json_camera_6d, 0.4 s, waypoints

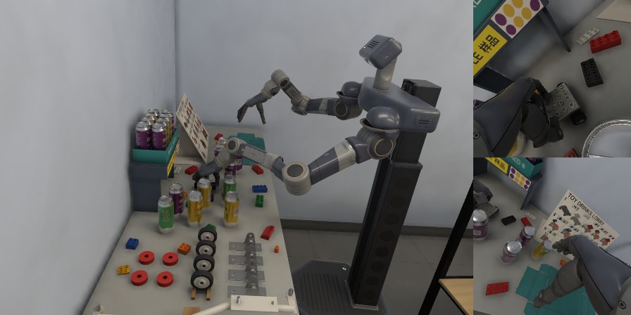R 73 -178 1601, -6 91 42, -99 -9 5, 96, tips 15 -12 123, 21 106 124, 4 106 125, -13 107 122, -28 104 102. L -130 124 1426, -9 90 43, 99 11 -1, 20, tips 17 -23 106, 17 -71 106, 6 -45 63, -10 -43 56, -22 -42 51. Base. Camera 1568, 6 -91 -42
{"right": {"position": [0.073, -0.178, 1.601], "rotation": [-0.082, 0.411, -0.908, -0.995, -0.089, 0.049], "gripper": 0.096, "thumb": [0.015, -0.012, 0.123], "index": [0.021, 0.106, 0.124], "middle": [0.004, 0.106, 0.125], "ring": [-0.013, 0.107, 0.122], "little": [-0.028, 0.104, 0.102]}, "left": {"position": [-0.130, 0.124, 1.426], "rotation": [0.061, -0.429, 0.901, 0.994, 0.109, -0.015], "gripper": 0.020, "thumb": [0.017, -0.023, 0.106], "index": [0.017, -0.071, 0.106], "middle": [0.006, -0.045, 0.063], "ring": [-0.010, -0.043, 0.056], "little": [-0.022, -0.042, 0.051]}, "base": [0.000, 0.000, 0.000]}

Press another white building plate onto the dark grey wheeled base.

{"right": {"position": [0.073, -0.178, 1.601], "rotation": [-0.081, 0.412, -0.908, -0.995, -0.089, 0.049], "gripper": 0.096, "thumb": [0.015, -0.012, 0.123], "index": [0.021, 0.106, 0.124], "middle": [0.004, 0.106, 0.125], "ring": [-0.013, 0.107, 0.122], "little": [-0.028, 0.104, 0.102]}, "left": {"position": [-0.126, 0.145, 1.431], "rotation": [0.060, -0.419, 0.906, 0.996, 0.084, -0.027], "gripper": 0.005, "thumb": [0.017, -0.028, 0.104], "index": [0.018, -0.063, 0.105], "middle": [0.006, -0.045, 0.063], "ring": [-0.010, -0.043, 0.056], "little": [-0.021, -0.042, 0.051]}, "base": [0.000, 0.000, 0.000]}
